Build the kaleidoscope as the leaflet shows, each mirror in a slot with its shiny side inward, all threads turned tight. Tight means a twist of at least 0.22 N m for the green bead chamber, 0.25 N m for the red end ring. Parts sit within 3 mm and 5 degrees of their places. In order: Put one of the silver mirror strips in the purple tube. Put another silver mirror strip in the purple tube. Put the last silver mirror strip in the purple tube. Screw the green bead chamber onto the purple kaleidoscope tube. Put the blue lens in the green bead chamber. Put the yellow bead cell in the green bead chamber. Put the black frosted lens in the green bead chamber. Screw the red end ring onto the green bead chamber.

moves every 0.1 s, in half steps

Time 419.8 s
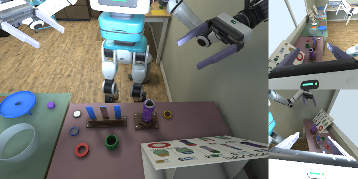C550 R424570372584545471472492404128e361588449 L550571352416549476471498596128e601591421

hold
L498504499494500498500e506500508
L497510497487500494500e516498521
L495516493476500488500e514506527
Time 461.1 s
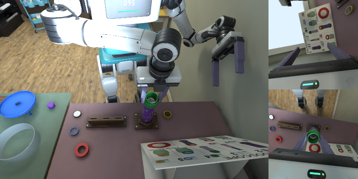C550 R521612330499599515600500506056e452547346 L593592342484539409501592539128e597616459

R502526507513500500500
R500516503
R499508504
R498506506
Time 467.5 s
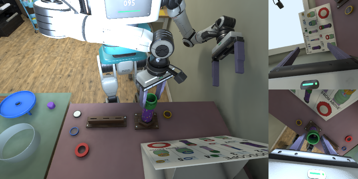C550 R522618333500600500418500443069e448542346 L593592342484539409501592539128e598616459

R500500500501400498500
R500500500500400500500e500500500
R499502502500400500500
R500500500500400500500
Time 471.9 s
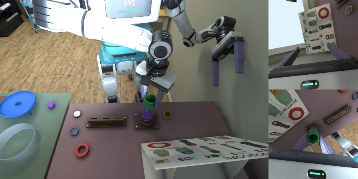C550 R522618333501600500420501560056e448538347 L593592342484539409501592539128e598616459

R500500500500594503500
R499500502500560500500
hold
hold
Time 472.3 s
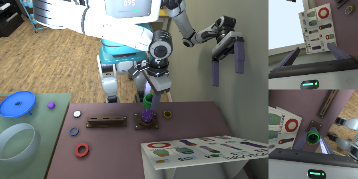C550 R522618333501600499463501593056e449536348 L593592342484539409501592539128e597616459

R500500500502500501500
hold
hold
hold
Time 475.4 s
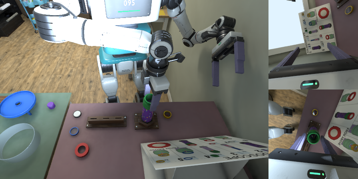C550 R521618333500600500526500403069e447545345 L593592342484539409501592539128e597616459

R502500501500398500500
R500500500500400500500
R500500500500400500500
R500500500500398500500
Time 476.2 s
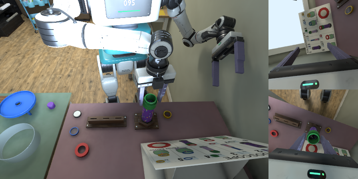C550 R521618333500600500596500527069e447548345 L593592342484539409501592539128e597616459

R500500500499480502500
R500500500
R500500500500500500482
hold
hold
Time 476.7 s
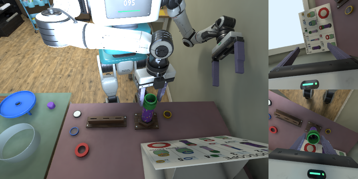C550 R521618333500600500595500531068e447548345 L593592342484539409501592539128e597616459

hold
hold
hold
R500500500500508500500
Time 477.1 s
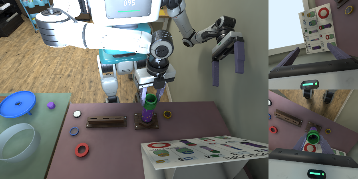C550 R522618333500600500595500531057e447548345 L593592342484539409501592539128e597616459

R500500500500544500490
R498502499500582500500
R498502499500598500500e502488501
R498502499500600500500
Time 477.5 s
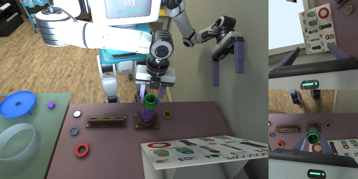C550 R522618333500600500599500489057e447547345 L593592342484539409501592539128e597616459

R498502499500600500500
R498502499500602500500
R497502500500602500500
R497502500500600500500
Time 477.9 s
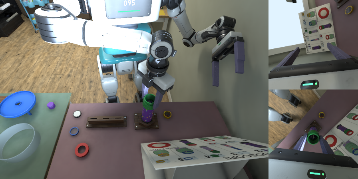C550 R522618333500600500556500417057e447546345 L593592342484539409501592539128e597616459

R499502502500600500500
R500502500502602501500
R499502502502602501500
R499502502499602502500
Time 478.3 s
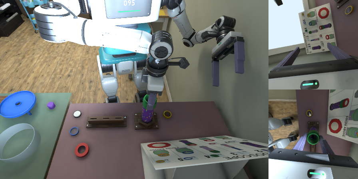C550 R522619333501600500482500402057e447545346 L593592342484539409501592539128e597616459

R499502502500600500500
R497502500502600501500e503486503
R498502499502602501500
R499502502502602501500
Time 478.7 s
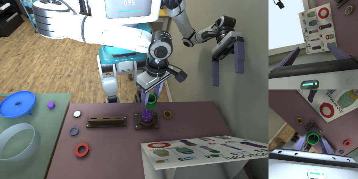C550 R521619333501600500425501434057e448542346 L593592342484539409501592539128e597615459

R499502502500600500500
R499502502502600501500
R500502500502602501500
R500502500500602503500
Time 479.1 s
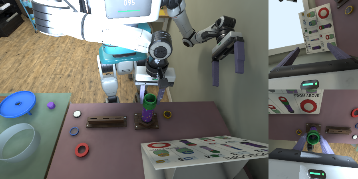C550 R521619333501600500401501514057e448540346 L593592342484539409501592539128e597615460

R500502500500604503500
R500500500500604500500
R497500500500606500500
R497500500500600500500
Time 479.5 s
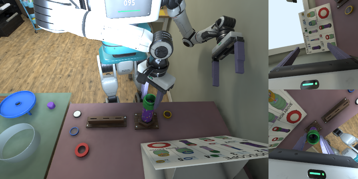C550 R522619333500600500437500578057e449538347 L593592342484539409501592539128e597615460

R497500500500564500500
R500500500
R500500500502508501500
hold
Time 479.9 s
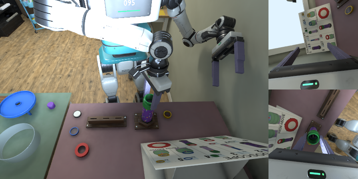C550 R521619333500600500460500592057e449537347 L593592342484539409501592539128e597615459

hold
R499500502500504500515
hold
hold
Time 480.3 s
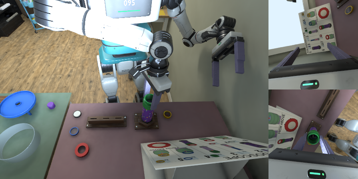C550 R521619333500600500461500592057e449537347 L593592342484539409501592539128e597615459

hold
hold
hold
hold
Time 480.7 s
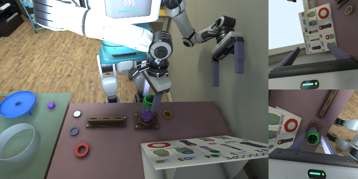C550 R521619333500600500462500593072e449537347 L593592342484539409501592539128e597615459

hold
hold
R500476500500484500500
R494456498498468499500
R464454490488458498500
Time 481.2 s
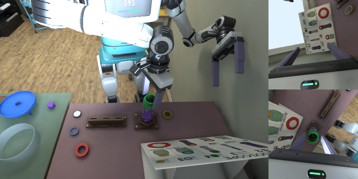C550 R521615333500600499455501589072e448535347 L593592342484539409501592539128e597615459

R429466482477454496497e412460502
R401490474471456497500e386466506
R386516474469462500500
R383536475469466503500
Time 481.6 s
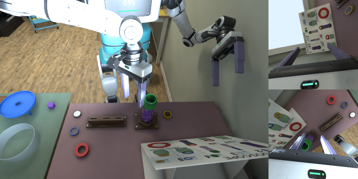C550 R504611328505598482428516568069e424528349 L593592342484539409501592539128e597615460

R386546477472466505496
R389552480477466509500
R390556481481466513500e407526529
R392562482484468516500
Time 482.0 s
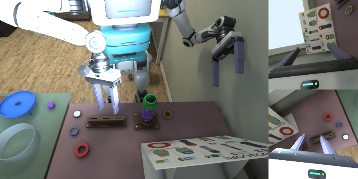C550 R476623323509592463411524539065e400533354 L593592342484539409501592539128e597615460

R395566482486468517497e411558538
R395570482492468519500e414576543
R394572484495470522500e426574548
R397574486498472522500e438560549
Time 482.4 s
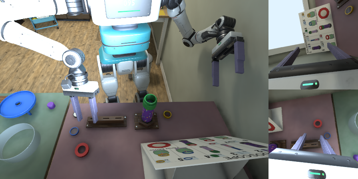C550 R453638319506590458402513514062e381548363 L593592342484539409501592539128e597616459

R402576489502472523500e455546541
R421568488503480518500e471534528
R444554492502488510500e481530523 Le500502500
R471530497e487518515
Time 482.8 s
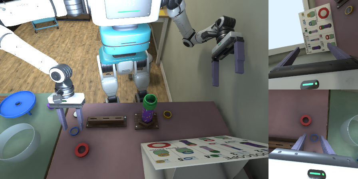C550 R437652316501591459400501500062e374556371 L593593342484539409501592539128e598616459

R490508499499500502500e496506505
hold
hold
hold
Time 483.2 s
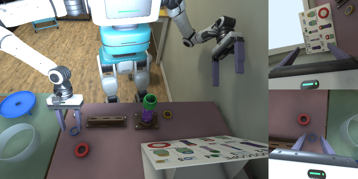C550 R434654316501591459400500498062e373557371 L593592342484539409501592539128e597616459

hold
hold
R501510496500500500496
R504520493500500500489
R504524493
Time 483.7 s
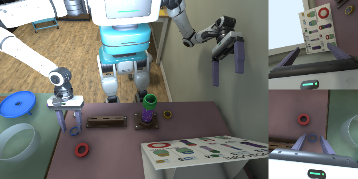C550 R435656315501591459400500499061e374558370 L593592342484539409501592539128e597616459

R503520497
R500510500
R500504500
hold
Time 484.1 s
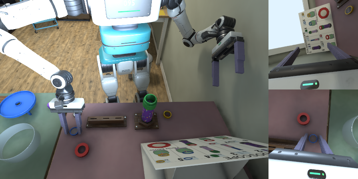C550 R435659315501591459400500499051e375559369 L593592342484539409501592539128e597616459

R500500500500500500484
hold
hold
hold
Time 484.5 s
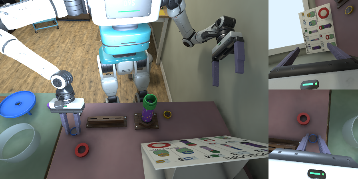C550 R435659315501591459400500498040e375559369 L593592342484539409501592539128e597616459

hold
hold
R500500500500500500492
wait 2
R507480501500498500500
R517458501502496501500
R539436507504492501500
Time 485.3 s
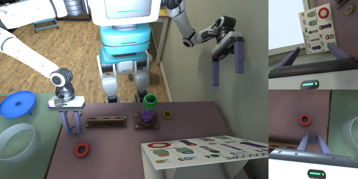C550 R437654315501591459400500497040e375558369 L593592342484539409501592539128e597616459

R565422513506486502500e521468478 Le498500499
R584416515506482502500e539462463
R594420519506482502500e547460456
R601426520506482502500
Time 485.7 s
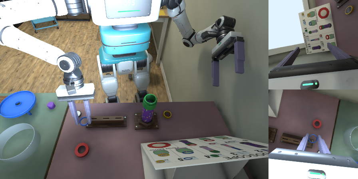C550 R451639318504593463401499487040e382550363 L593592342484539409501592539128e597616459

R604428519506482502500
R604432519507482501500
R607434519506480500500e579460462
R610438519504480501500e586456466
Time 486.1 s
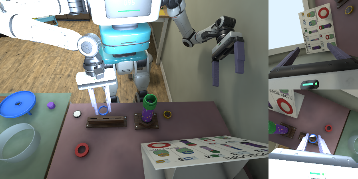C550 R477621323508595469404498471040e398542353 L593592342484539409501592540128e597616459

R611440520504482501500
R614446520506482500500
R615454521504480498500
R617464523504482498500
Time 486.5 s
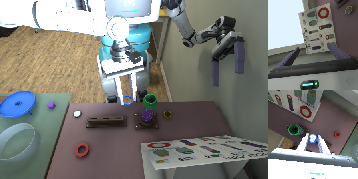C550 R502609328511596474410499457040e420535347 L593592342484539409501592540128e597616459

R613474521504484498500
R586486515501490498500
R556494511500494497500e548494501
R527498505
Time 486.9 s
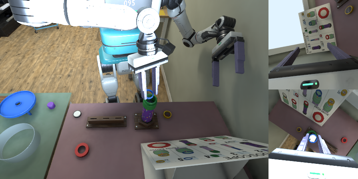C550 R520606332513596476413500450040e437534346 L593592342484539409501592540128e597616459

hold
hold
hold
hold
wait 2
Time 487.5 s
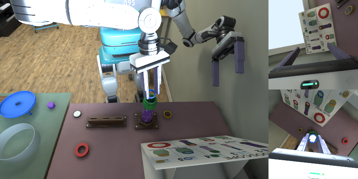C550 R522606332514596476414501450040e437534346 L593592342484539409501592539128e597616459

R501512496
R504524493
R504522495
R501512498
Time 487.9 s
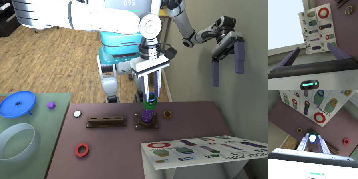C550 R522609331514596477414500450040e438536346 L593592342484539409501592540128e597616459

R501504496
R504502493
R502502494493500496500
R500502500485500493500
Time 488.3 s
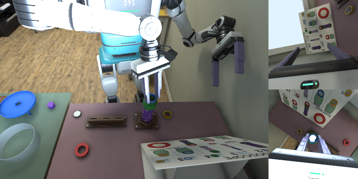C550 R523610330515595474414500449040e438536346 L593592342484539409501592539128e597616459

R499502502484500491500
R497502503486500491500
hold
hold
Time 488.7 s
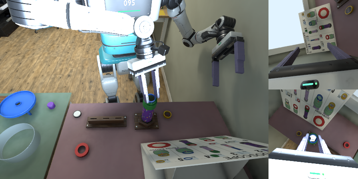C550 R523610331521591465414501450040e435535346 L593592342484539409501592539128e597616459

R502500501500500500500
hold
hold
R500500500500500500512
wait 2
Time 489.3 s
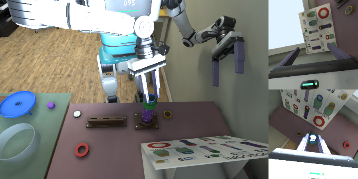C550 R523610331521591465414501450040e435535346 L593592342484539409501592539128e597616459

hold
hold
hold
hold
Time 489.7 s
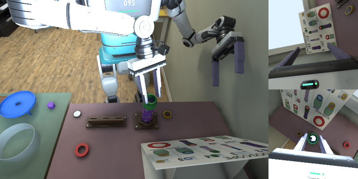C550 R523610331521591465414501450052e435535346 L593592342484539409501592539128e597616459

hold
R513484506
R534472513497502500503
R564484523
